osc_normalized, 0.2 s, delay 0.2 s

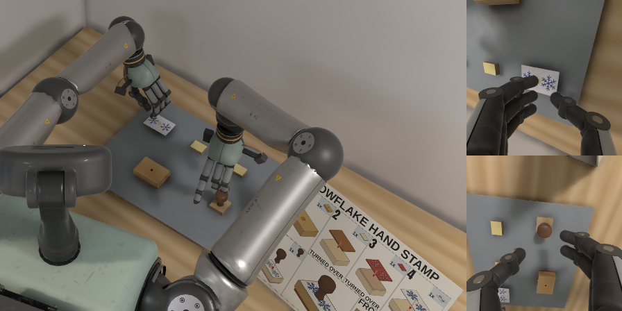R 540 -157 142, -1 0 -100, -100 6 1, 49, tips 0 -36 145, 23 30 146, 0 31 146, -23 101 130. L 732 98 66, -8 -37 -92, 23 90 -38, 17, tips 0 17 144, 23 -17 146, 0 -17 146, -23 -17 146. Base. Camera -543 -383 1603, 61 12 -78, 32 -94 10

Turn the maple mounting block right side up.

[0.000, 0.000, 0.000, 0.000, 0.000, 0.000, 0.24, 0.000, 0.000, 0.000, 0.000, 0.000, 0.000, 0.000, 0.000, 0.000, 0.000, 0.000, 0.000, 0.000, 0.000, 0.000, 0.000, 0.000, 0.000, 0.68, 0.000, 0.000, 0.000, 0.000, 0.000, 0.000, 0.000, 0.000, 0.000, 0.000, 0.000, 0.000, 0.000, 0.000, 0.000]
